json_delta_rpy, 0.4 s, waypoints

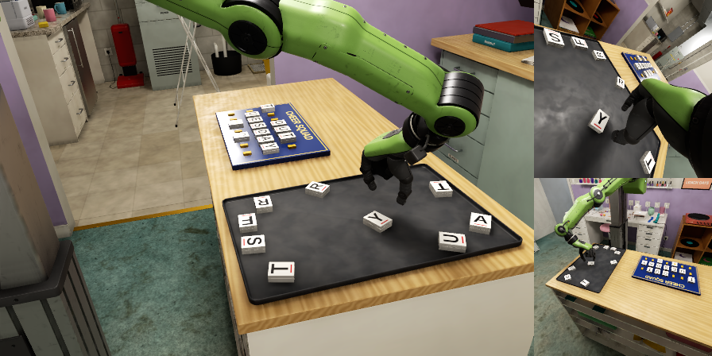R -58 -658 948, 12 -15 -98, 90 44 5, 29, tips 15 16 124, 15 77 126, 6 43 74, -10 40 66. Base. Camera -658 -337 1344, 86 -16 -48, -22 -97 -7

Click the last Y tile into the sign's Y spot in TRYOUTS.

{"arm": {"position": {"x": -8.4, "y": 17.9, "z": -31.5}, "rotation": {"roll": -0.8, "pitch": 0.8, "yaw": -0.3}, "thumb": {"thumb_x": 0.1, "thumb_y": -0.2, "thumb_z": 0.0}, "index": {"index_x": 0.0, "index_y": 0.1, "index_z": 0.0}, "middle": {"middle_x": 0.0, "middle_y": 0.0, "middle_z": 0.1}, "ring": {"ring_x": 0.0, "ring_y": 0.0, "ring_z": -0.4}}}
